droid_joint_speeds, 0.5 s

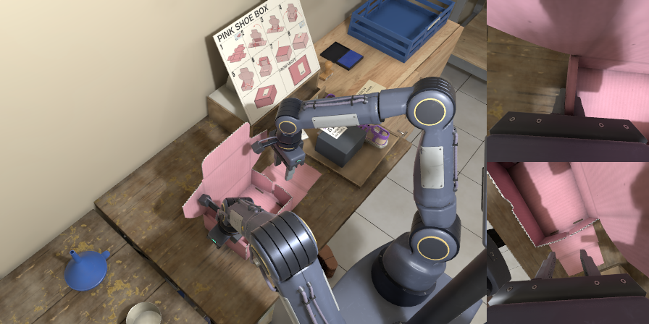R joints -15 29 3 92 -22 67 -45, 476 -129 125, 0 0 -100, 95 -31 0, 47. L joints -30 38 -18 107 -29 28 42, 496 107 21, 29 1 -96, 5 -100 0, 9. Torso joints 488. Base. Camera 81 467 1124, 40 -43 -81, -73 -68 0

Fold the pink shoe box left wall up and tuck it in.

[0.01, -0.11, -0.29, 0.05, 0.11, -0.05, 0.94, 1.00, 0.14, -0.08, 0.00, 0.05, -0.02, -0.04, -0.14, 1.00, 0.001, 0.000, 0.000, 0.000]
